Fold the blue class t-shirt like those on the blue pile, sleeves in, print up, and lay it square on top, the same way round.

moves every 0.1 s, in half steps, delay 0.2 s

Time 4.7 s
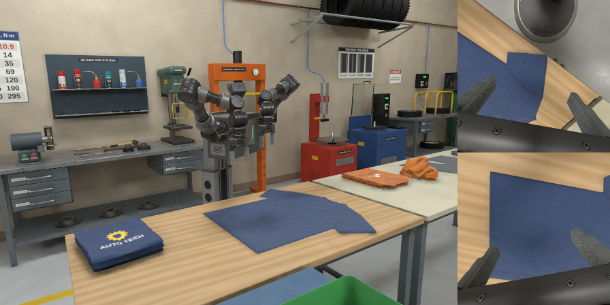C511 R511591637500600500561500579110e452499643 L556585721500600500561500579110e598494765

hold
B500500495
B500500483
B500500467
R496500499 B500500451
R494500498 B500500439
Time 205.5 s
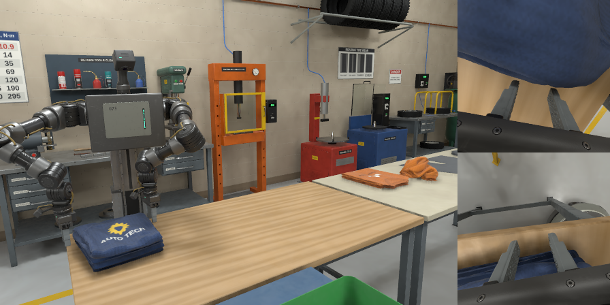C511 R332647548500600500442500582045e285539535 L405647600500600500442500582045e458549587

R515492511 L487494490
R515490511 L487492490
R513488510 L485488489
R515488511 L484486491
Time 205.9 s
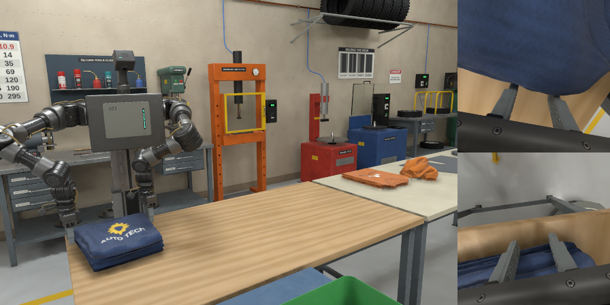C511 R334646550500600500443500582045e288540534 L402646598500600500442500582045e455549586

R515488511 L484488491
R515488511 L487490490
R514490508 L487490490
R516490509 L487490490
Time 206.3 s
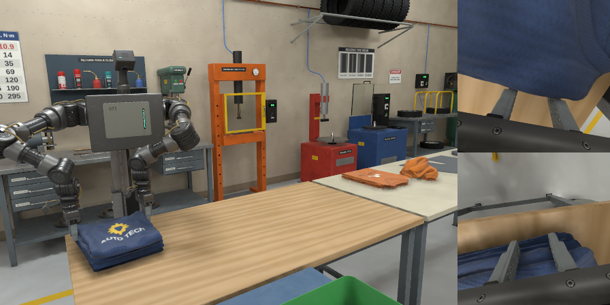C511 R337644552500600500442500582045e291539533 L399644596500600500442500582045e453547585

R515492511 L484492491
R513494510 L487492490
R511494509 L489494491
R511494509 L489494491
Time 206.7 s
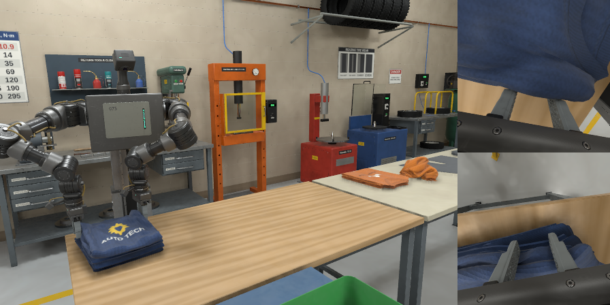C511 R340642554500600499442500582045e294539532 L396642594500600500442500582045e450545584

R511496509 L490496494
hold
R503498502
L498500499
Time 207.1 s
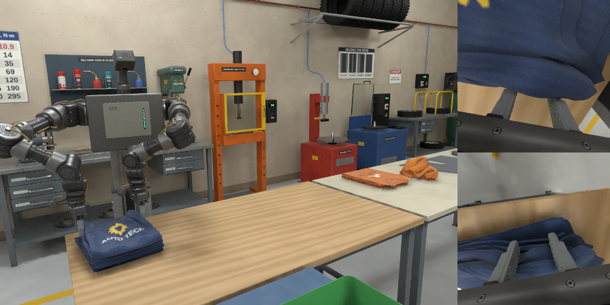C511 R342641555500600499442500582045e296538532 L394641592500600500442500582045e448545583

hold
hold
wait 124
R498504499 L502504501
R497508498 L505508503
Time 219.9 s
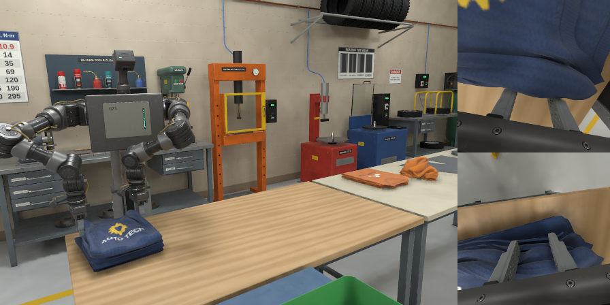C511 R342641555500600499442500582045e297538532 L394641592500600500442500582045e448545583

R495512497 L506510506
R493512496 L508510507
R490512494 L509512508
R488512493 L512512507
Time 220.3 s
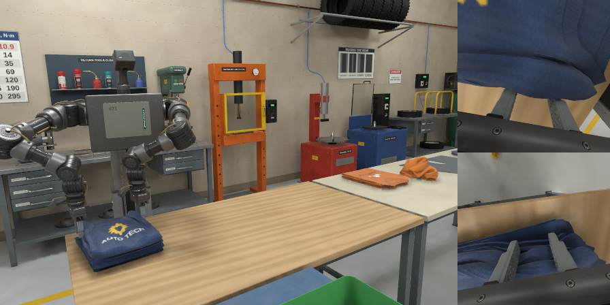C511 R342643555500600500442500582045e296539532 L395642593500600500442500582045e448546583

R487510490 L513512510
R485510489 L515510511
R484508488e483496502 L518508513
R479506488 L520506514
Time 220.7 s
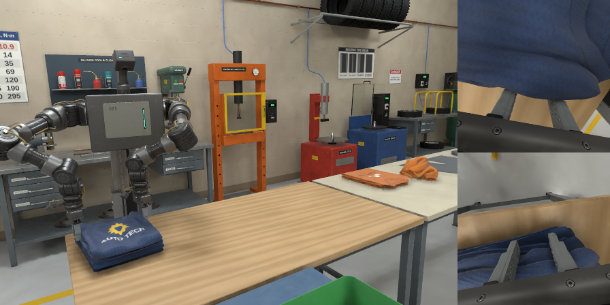C511 R339645553500600499442500582045e293541533 L397645595500600500442500582045e450547584

R477502484 L523502516
R476500481 L525500517
R474496480 L526496520e519492504
R472490481 L527490521
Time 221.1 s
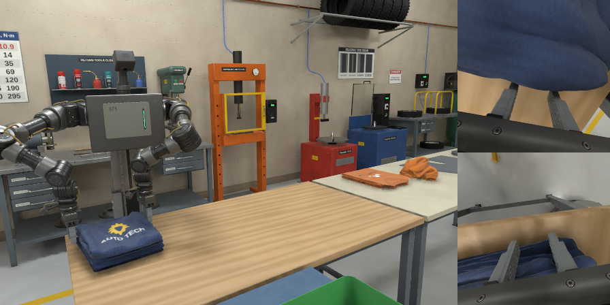C511 R335646550500600500442500582045e289540533 L402646597500600500442500582045e454549585

R470478480 L532478521
R470466480 L532466521
R475452483 L527454518
R479442485 L520444517
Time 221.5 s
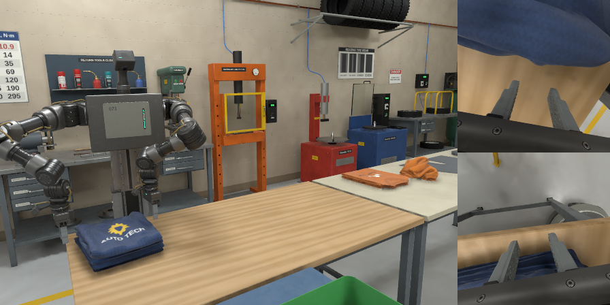C511 R329643546500600500442500582045e282537535 L408643602500600500442500582045e459546586

R484434488 L515436514
R489434491e477448503 L511434509
R495458497 L507456504
R498484499
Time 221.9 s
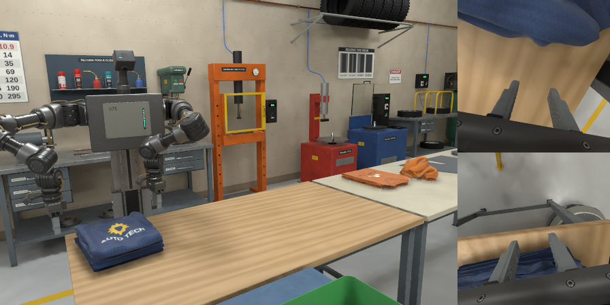C511 R325631543500600499442501582045e275529536 L412631605499600500442500582045e463538586

R500498500
hold
hold
R498492499500500500505 L510492499500500500504
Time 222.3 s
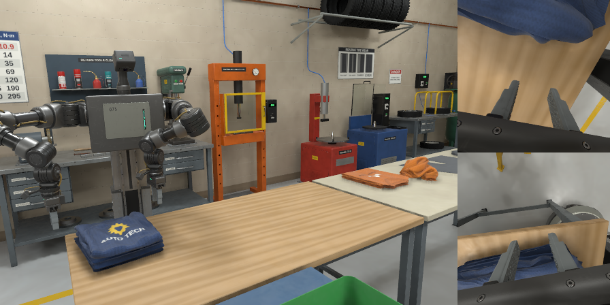C511 R325627543500600500442500582045e274524537 L412627605500600500442500582045e464533585

R498482496500500500511 L523482497500500500511
R497474494 L534474494
R497470494500500500510 L541472494500500500517
R495468493 L543468493
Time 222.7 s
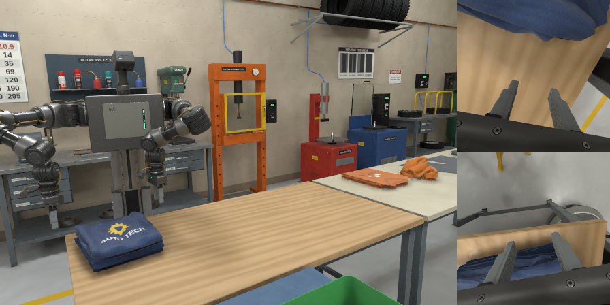C511 R324625542500600500442500582056e273523537 L415625604500600500442500582054e466531586

R494464490500500500509 L546464492500500500509
R493464491 L549462492
R494462490500500500508 L552462491500500500509
R494460490 L553462492e550452537
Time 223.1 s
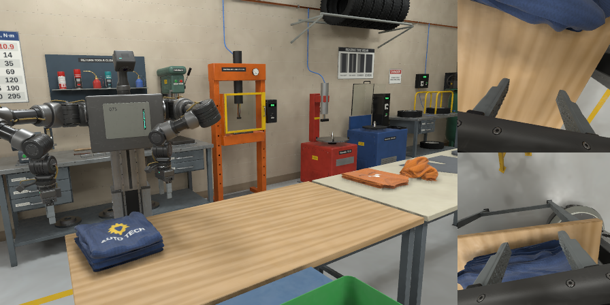C511 R323618540500600500442500582074e271519538 L424618603500600500442500582073e476524590

R494460490500500500509 L553460492500500500508e548452540
R493460489 L553460492
R492462490500500500508 L553460492500500500508
R494462490 L552462491
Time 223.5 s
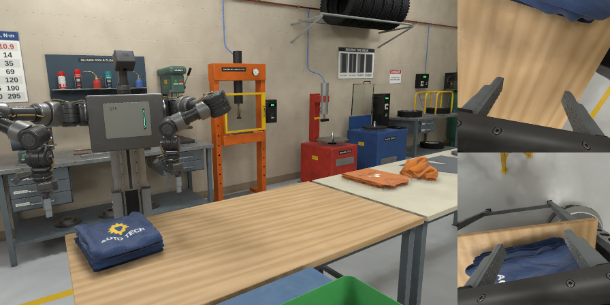C511 R322610538500600500442500582091e268514540 L435610601500600500442500582090e487514598

R493464491500500500507 L548464493501500498507
R495466493e493474508 L545468491
R495468493500500500504 L540470491500500500505
R495474492 L535474495
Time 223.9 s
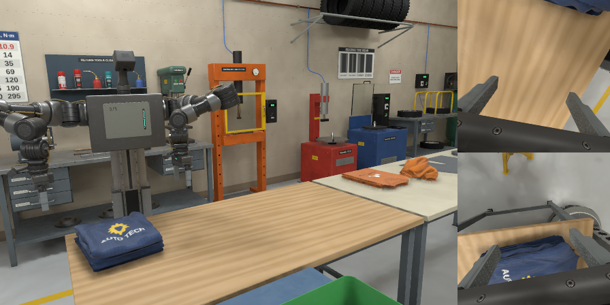C511 R320602536500600500443501582106e265510542 L445602600500600500443500582105e498507608

R497480494 L531478495
R499486497 L518488497
hold
R498500499
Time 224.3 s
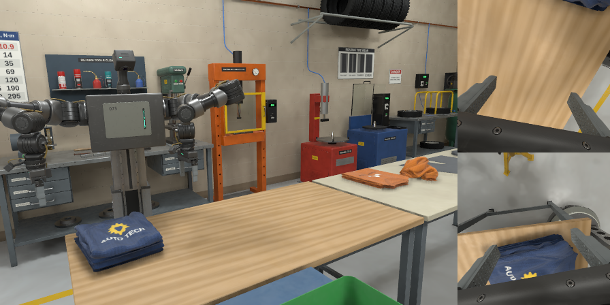C511 R320597535500600500442500582110e264506543 L452597598499600500443500582110e504503615

hold
hold
hold
hold
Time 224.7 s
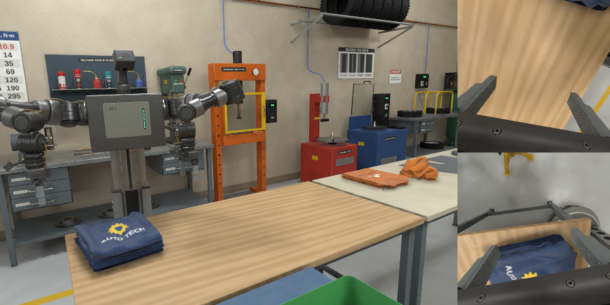C511 R319597535500600500443500582110e264506543 L452597598500600500443500582110e504502616

hold
hold
hold
hold
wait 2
